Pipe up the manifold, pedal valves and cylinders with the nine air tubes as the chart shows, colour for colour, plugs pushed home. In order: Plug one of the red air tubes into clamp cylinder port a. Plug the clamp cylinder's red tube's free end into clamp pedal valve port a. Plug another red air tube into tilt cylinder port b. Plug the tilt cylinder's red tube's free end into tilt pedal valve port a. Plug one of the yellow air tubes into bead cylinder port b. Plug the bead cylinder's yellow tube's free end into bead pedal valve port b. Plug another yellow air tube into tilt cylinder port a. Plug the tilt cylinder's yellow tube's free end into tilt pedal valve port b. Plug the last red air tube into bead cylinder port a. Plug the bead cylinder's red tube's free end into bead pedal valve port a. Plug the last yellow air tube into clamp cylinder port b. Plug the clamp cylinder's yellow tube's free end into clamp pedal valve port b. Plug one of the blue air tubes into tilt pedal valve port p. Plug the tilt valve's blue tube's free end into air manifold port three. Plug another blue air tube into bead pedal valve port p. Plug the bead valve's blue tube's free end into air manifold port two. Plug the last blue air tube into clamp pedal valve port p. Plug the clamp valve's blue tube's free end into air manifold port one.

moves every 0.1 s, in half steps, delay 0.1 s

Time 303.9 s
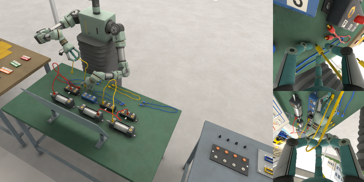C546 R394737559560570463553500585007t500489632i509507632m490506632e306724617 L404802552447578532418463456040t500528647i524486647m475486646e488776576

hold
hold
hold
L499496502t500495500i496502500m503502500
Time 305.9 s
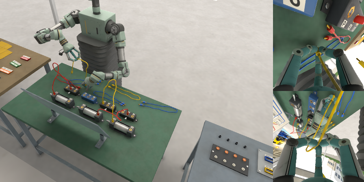C546 R394738559560570463553500585007t500489632i509507632m490506632e306724617 L403802552447578532418463456009t500509645i510495645m486491646e487776576

Lm533521473
hold
hold
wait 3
Li472515477m533521472
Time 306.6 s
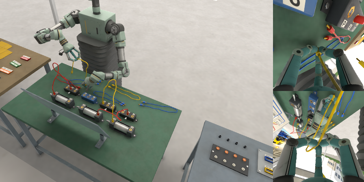C546 R394738559560570463553500585007t500489632i509507632m490506632e306724617 L403802552447578532418463456009t500509645i510495645m485491646e487776576

hold
hold
hold
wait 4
R497498503498502501500 L501494502499498498500t499475483i472514478
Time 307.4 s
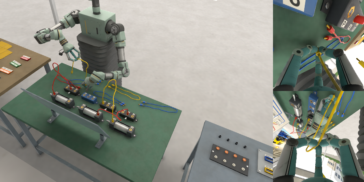C546 R394738559560570463553500585007t500489632i509507632m490506632e306724617 L403802552447578532418463456009t500509645i510494645m485491646e487776576

R480500503492508494500 L504476501499490490500
R462502504486516485500 L506454500497480480500
R437506505476524473500 L510422497493466469500t499475483m533521472
R421508507470528467500 L510400491491456461500t499475483e507422405
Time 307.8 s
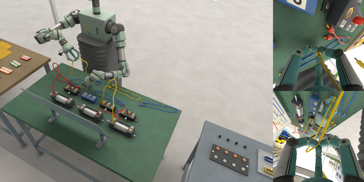C546 R392738559561568459556501583007t500489632i509507632m490506632e305727621 L404800552449581530419466452009t500509645i509494645m485492646e488774574

R413510508467530463500 L504386468488448458500t499475483e486396383
R415510507469530463500 L491386438486446458500t499475483i474515479e461378376
R429508505473526468500 L473406402489454468500t498476483m535518472e437388393
R443508505479520475500 L457434373492466477500t498476484e418414421
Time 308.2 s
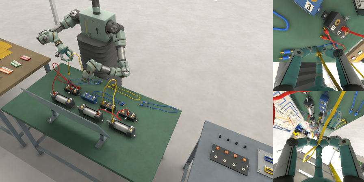C546 R380739559564548440568502573006t500489632i509506632m490506632e299741641 L405784548462592514427480435009t500509645i507493644m483494646e488760558

R466504503 L444462358t498476484i476517480m536516472e403444450
R484502502493508491500 L438480351t498476484e390460468
R496498501497504497500 L435490348t498476484e380464479
L436494350t498476484i476517480e371458484
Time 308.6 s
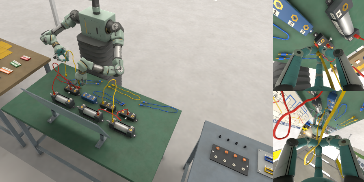C546 R372740559563535430574500567006t500489632i509506632m491506632e299748653 L397776526470595506436484425009t500509645i508493644m483494646e474749547

L438498359t498476484m537516471
L444502379498500501500t497476484
L452516418t497476484i477518480
L462526459t497476484m537516471
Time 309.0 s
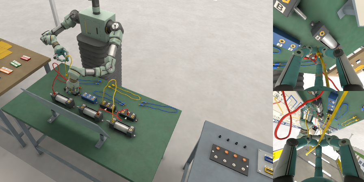C546 R372740559562534430575500566006t500489632i509506632m491506632e299748653 L387776502470595506436485425009t500509645i508493644m483494646e455741544

L477526486t497476484
Lt497476484m537516471
Lt497476484
Lt497476484
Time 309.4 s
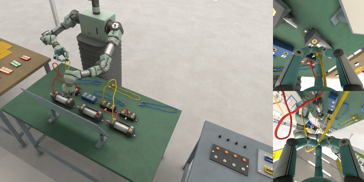C546 R372740559562534430575500566006t500489632i509506632m491506632e299748653 L382779497470595506436485425008t500509645i508493645m484493646e447737544

Lt500475483i472517476m534518474
L501498504
hold
hold
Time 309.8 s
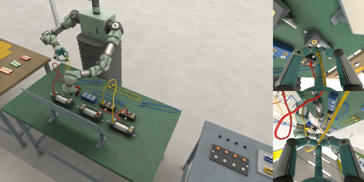C546 R372740559562534430575500566006t500489632i509506632m491506632e299748653 L382780497470595505436484425008t500509645i508494645m484493646e447738545

hold
hold
R506496500 L505496503
hold
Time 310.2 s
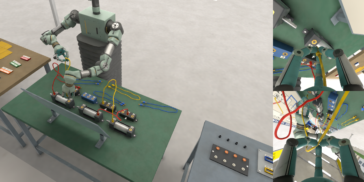C546 R372740559562534430575500566006t500489632i509506632m491506632e299748653 L382780497470595505436484425008t500508645i508493645m484493646e447738545

hold
hold
hold
hold
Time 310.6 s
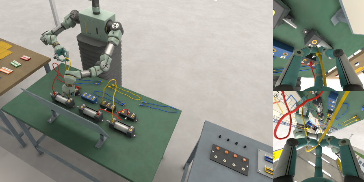C546 R373740559562534430575500566006t500489632i509506632m491506632e300748653 L382780497470595505436484425008t500508645i508493644m483493646e447738545

hold
hold
hold
hold
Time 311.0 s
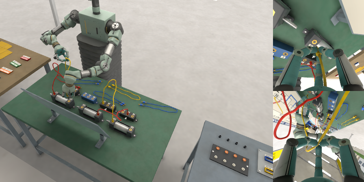C546 R373740559562534430575500566006t500489632i509506632m491506632e300748653 L382780497470595505436484425008t500508645i508493644m483493646e447738545

hold
hold
hold
hold
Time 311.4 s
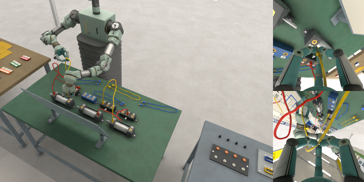C546 R373740559562534430575500566006t500489632i509506632m491506632e300748653 L382780497470595505436484425008t500508645i508493644m483493646e447738545

hold
hold
L504498501
L506510498501500498500
L509524493505500496500
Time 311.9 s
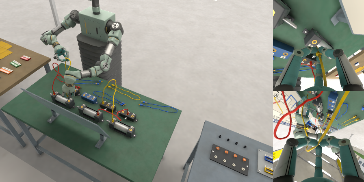C546 R373740559562534430575500566006t500489632i509506632m491506632e300748653 L382780497470595505436484425008t500508645i507493644m483493646e447738545

L509528493
L505524496
L504518501i474518476m536517473
L503514503
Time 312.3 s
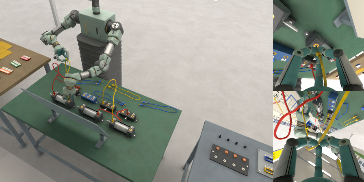C546 R373740559562534430575500566006t500489632i509506632m491506632e300748653 L383784495472596507436487425008t500508645i507493644m483494647e445737545

L503512503
L503510503
L503508503
R502498501
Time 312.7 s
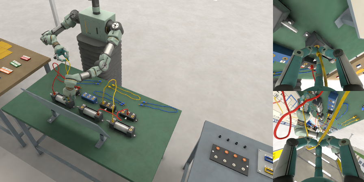C546 R373739559562534430575500566006t500489632i509506632m491506632e300748653 L383786495472596507436487425008t500508645i507493644m483494646e445737545

hold
hold
L505508503
L505516503i475519477m537515472
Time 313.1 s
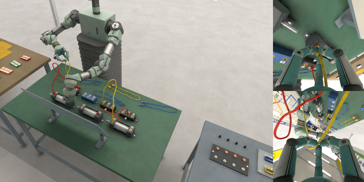C546 R373740559562534430575500566006t500489632i509506632m491506632e300748653 L383787495472596507436487425008t500508645i507493644m483494646e445738545

L505522503
L507522502
L507524502499500498500
L507528502
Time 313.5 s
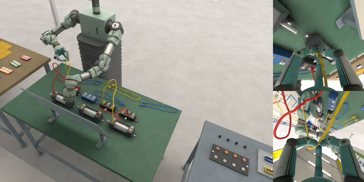C546 R373739559562534430575500566006t500489632i509506632m491506632e300748653 L383788495471595507436486425008t500508645i507493644m483494646e445738545

L507532502
L507528502
L509526502i475518477m536517473
hold
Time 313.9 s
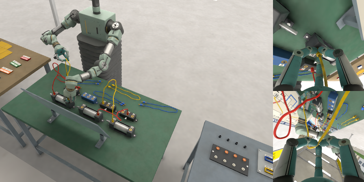C546 R373739559562534430575500566006t500489632i509506632m491506632e300748653 L383790495471596507435486425008t500508645i506493644m482494646e444738546

L507526502
hold
hold
hold
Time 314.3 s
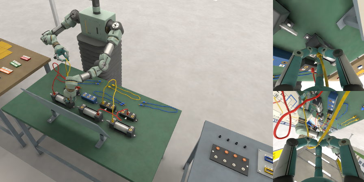C546 R373739559562534430575500566006t500489632i509506632m491506632e300748653 L383790495471596507435486425008t500507644i505493642m480495646e444738546

hold
L505522505
hold
L505518505
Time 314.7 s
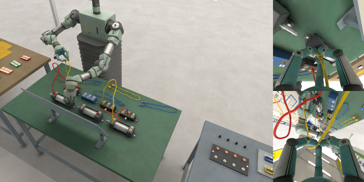C546 R373739559562534430575500566006t500489632i509506632m491506632e300748653 L383790495471596507435486425008t500507644i504493642m480496646e444738546

L508516506
hold
hold
L508518506
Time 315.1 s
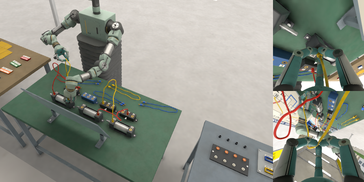C546 R373740559562534430575500566006t500489632i509506632m491506632e300748653 L383790495471596507435486425008t500507644i504493642m480496646e445738546

L508522506
hold
hold
hold
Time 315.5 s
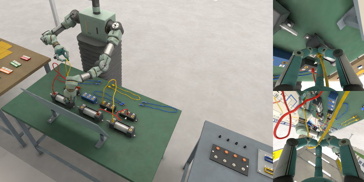C546 R373739559562534430575500566006t500489632i509506632m491506632e300748653 L383790495471596507435486425008t500507644i504493642m480496646e445739546

hold
L506510507t500482489i483514486m530513482
L506500507t500494497i494505496m512504496
L506496507t500501500i501500500m500499500
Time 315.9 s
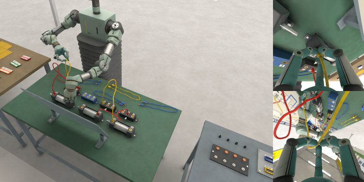C546 R373739559562534430575500566006t500489632i509506632m491506632e300748653 L383790495471596507435486425008t500507644i504493642m479497646e445739546

Lt500502500i502499500m499499500
Lt500503499i503498500m498498499
Lt500503499i504498500m498498499
Lt500517501i514494503m493491500
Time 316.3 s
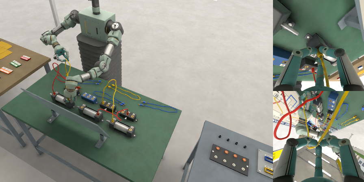C546 R373740559562534430575500566006t500489632i509506632m491506632e300748653 L384790495472596507436487425014t500511644i506492642m476495647e446739546

Lt500520502i515495504m494490500
Lt500515502i514495504m498493500
Lt500504501i514495504m503498500
Li515495504m504500500
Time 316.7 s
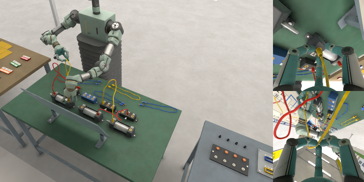C546 R373739559562534430575500566006t500489632i509506632m491506632e300748653 L384790496472596507436487425037t500529646i515489643m471486646e446739546

Li515495505
Li514495504
L505492503i500499500
L511470501i496501499
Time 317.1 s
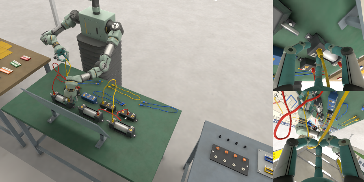C546 R373740559562534430575500566006t500489632i509506632m491506632e300748653 L384790496472596507436487425044t500528647i530484648m475486646e446739546

L523444500501500502500i495502499
L550416492502500506500
L580402490503498512500i498501500
L614402493507494519500
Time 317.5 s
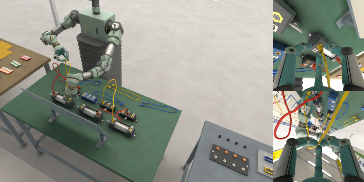C546 R373740559562534430575500566006t500489632i509506632m491506632e300748653 L388782495471595507436486425041t500528647i525486647m475486646e449739544

L635412506510486522500
L636428543515470517500
L624442582521454507500
L608454620525442499500
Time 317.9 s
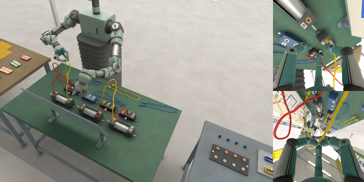C546 R373740559562534430575500566006t500489632i509506632m491506632e300748653 L407769497460591508446484418040t500528647i524486647m475486646e470740542

R503498503 L595462642528434494500
R521502500500494500500 L585470651531428493500
R543510498500486500500 L575480650533424493500
R567516494500478500500 L557492638536420496500e610480536
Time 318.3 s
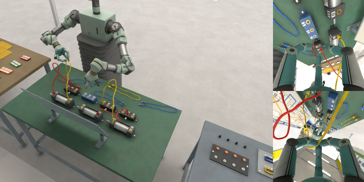C546 R374740559563534431574500567006t500489632i509506632m491506632e300749652 L422763517460591505478496402040t500528647i524486647m475486646e497740546

R583520492500474500500 L536504621539420500500e582490535
R590522489500472500500 L512518603540420503500e555506533
R593522491500470500500 L493528587541420507500e535518530
R585524491500472500500 L477536575542422509500e520530528
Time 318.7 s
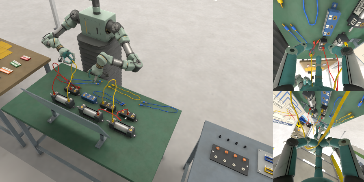C546 R387743557572534440564500577006t500489632i509506632m491506632e304751645 L427764535457590505522516404040t500528647i524486647m475486646e513737552

R573524494500476500500 L471540568544422511500e510538528
R553526498498484501500 L466540563544424511500e504544530
R535526499498490501500 L464542564546426510500e500548531
R521528502500494500500 L464542564546426510500e497550534
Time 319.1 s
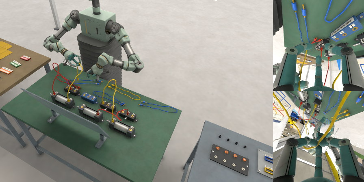C546 R399748556579534449554500584006t500489632i509506632m491506632e310753637 L422770546450586506557538427040t500528647i524486647m475486646e516742557

R511530503500496500500 L465542562548428509500e496554537
R505532503 L467538559546432510500
R503532503 L469536552544438509500
R501532502 L475528544535450507500
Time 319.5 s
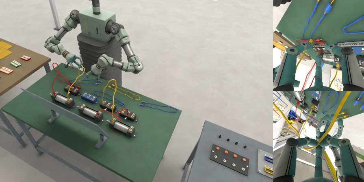C546 R401752556580534451552500585006t500489632i509506632m491506632e312756637 L417776554444582507574554460040t500528647i524486647m475486646e516750562

R501530502 L480522534529462507500
R499522502 L489512522518476503500
hold
R499504502 L498500507
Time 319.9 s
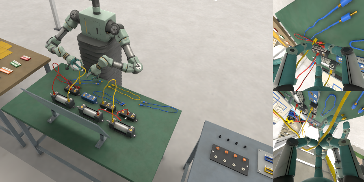C546 R401758556580534451552500586006t500489632i509506632m491506632e313758638 L414781560439579507578561490040t500528647i524486647m475486646e515756567

hold
hold
hold
L501498502
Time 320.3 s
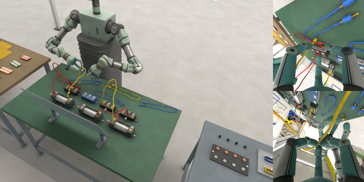C546 R401758556580534451552500586006t500489632i509506632m491506632e313758639 L413781560439579507578561492040t500528647i524486647m475486646e515756567

R501496504
hold
hold
hold
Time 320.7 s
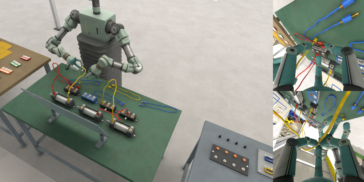C546 R401758556580534451552500585006t500489632i509506632m491506632e313758639 L413781560439579507578561491040t500528647i524486647m475486646e515756567

hold
hold
hold
hold
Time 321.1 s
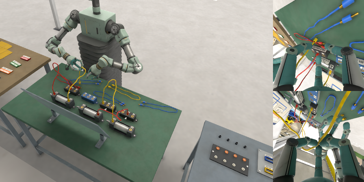C546 R401758556580534451552500585006t500489632i509506632m491506632e313758639 L414781560439579507578561491040t500528647i524486647m475486646e515756567

L484510502501500504500
L466524503502500508500
L445542503505500511500
L432554502506500515500
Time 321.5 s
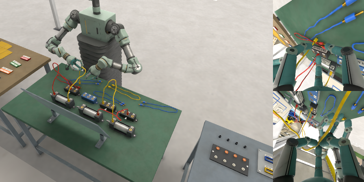C546 R401758556580534451552500586006t500489632i509506632m491506632e313758639 L412782560438578507577563492040t500528647i524486647m475486646e514758568

L428558503506500513500e440566537
L431558505503500512500e438562538
L438554507e441554533
L444552509
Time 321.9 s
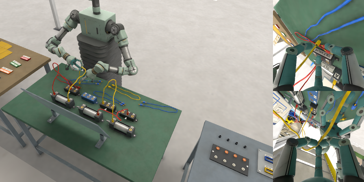C546 R401758556580534451552500585006t500489632i509506632m491506632e313758639 L399792560432573510572569494040t500528647i524486647m475486646e505768573

L453544509
L463536508
L475522507
hold
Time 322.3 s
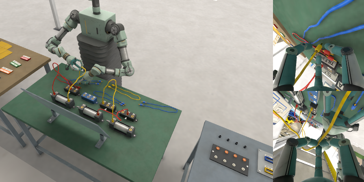C546 R401758556580534451552500586006t500489632i509506632m491506632e313758639 L392799561431572510572569494040t500528647i524486647m475486646e498774577

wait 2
L501498502
hold
R501498502
hold
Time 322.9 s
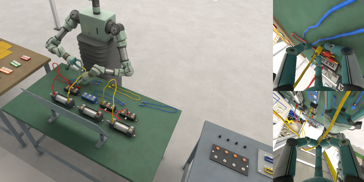C546 R401758556580534451552500586006t500489632i509506632m491506632e313758639 L391801561431572510572569494040t500528647i524486647m475486646e496775578

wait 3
L500498500
hold
L498498501
hold
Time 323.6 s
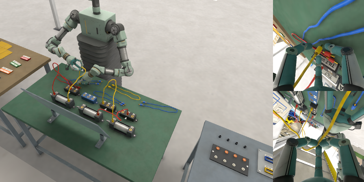C546 R401758556580534451552500585006t500489632i509506632m491506632e313758639 L391801561431572510572569494040t500528647i524486647m475486646e496775578

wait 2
L501498502t500496500i496502500m503501500
L500500500t500495500i495503500m504502500
Lt500495500i495503500m504502500
Lt500495500i495503500m504502500
